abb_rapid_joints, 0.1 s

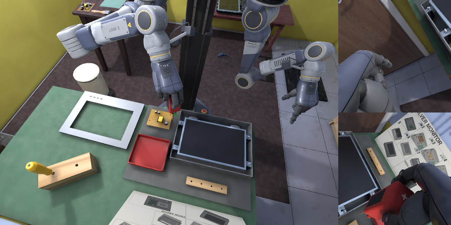R joints 46 89 -63 118 75 -87 45, 427 -97 1119, -1 2 -100, 90 43 0, 36, tips 15 20 124, 24 70 125, 6 70 125, -10 43 56, -22 42 51. L joints 51 19 3 124 31 -115 -33, 342 392 975, 0 0 -100, -100 0 0, 72, tips 15 12 123, 15 -106 123, 6 -44 74, -10 -40 66, -21 -39 60. Torso joints 601. Base. Camera 760 -86 1576, -52 -3 -86, -8 100 1
T_ROB_R: MoveAbsJ [45.5,88.6,-63.4,118.4,75.2,-87.4,45.0], vmax, fine, tool0;
T_ROB_R: g_MoveTo 35.6;
T_ROB_R: Set_thumb [14.5,19.6,124.0];
T_ROB_R: Set_index [24.3,70.1,124.9];
T_ROB_R: Set_middle [5.9,70.1,125.0];
T_ROB_R: Set_ring [-10.0,43.3,55.8];
T_ROB_R: Set_little [-22.0,42.3,50.7];
T_ROB_L: MoveAbsJ [50.7,18.6,2.6,123.7,31.0,-114.6,-33.1], vmax, fine, tool0;
T_ROB_L: g_MoveTo 72.2;
T_ROB_L: Set_thumb [15.0,12.5,122.9];
T_ROB_L: Set_index [15.2,-105.8,123.5];
T_ROB_L: Set_middle [6.3,-43.6,74.2];
T_ROB_L: Set_ring [-10.0,-40.1,66.5];
T_ROB_L: Set_little [-21.0,-38.6,59.7];
Set_torso [600.8];
Set_base [0.0,0.0,0.0];

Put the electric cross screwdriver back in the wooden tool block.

T_ROB_R: MoveAbsJ [52.5,86.1,-62.6,113.9,77.2,-85.0,32.6], vmax, fine, tool0;
T_ROB_R: g_MoveTo 20.8;
T_ROB_R: Set_thumb [18.7,59.6,109.0];
T_ROB_R: Set_index [21.9,51.1,119.0];
T_ROB_R: Set_middle [5.3,50.6,117.3];
T_ROB_R: Set_ring [-10.1,43.5,55.6];
T_ROB_R: Set_little [-21.3,41.4,51.5];
T_ROB_L: MoveAbsJ [50.8,18.9,2.7,123.7,31.0,-114.8,-33.0], vmax, fine, tool0;
T_ROB_L: g_MoveTo 71.8;
T_ROB_L: Set_thumb [15.1,12.7,122.9];
T_ROB_L: Set_index [15.1,-106.1,124.1];
T_ROB_L: Set_middle [6.3,-43.6,74.1];
T_ROB_L: Set_ring [-10.1,-40.2,66.7];
T_ROB_L: Set_little [-20.7,-38.5,59.7];
Set_torso [599.6];
Set_base [0.1,-0.3,0.0];
